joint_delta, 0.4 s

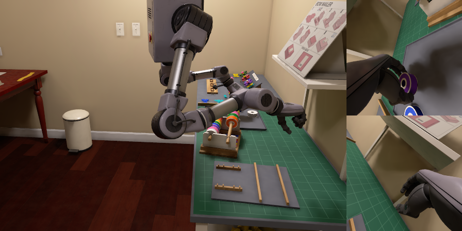R joints -27 27 134 13 -42 6, 410 -309 217, 42 0 -91, 88 25 41, 30, tips 15 24 124, 22 69 125, 5 69 126, -11 40 66, -27 38 59. L joints -6 22 106 43 -61 -65, 458 325 73, 32 17 -93, -51 86 -1, 52, tips 15 -13 124, 24 -80 125, 5 -80 125, -11 -40 59, -27 -38 54. Torso joints 521. Base. Camera -200 -1217 670, 16 91 -38, 99 -17 0

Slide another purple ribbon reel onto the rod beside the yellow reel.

R501498500500499498500t500500501i500500500r500500499l500500500 L482491595560407658485t501485498i499508499m500508498r500499497l500499498 B500500500
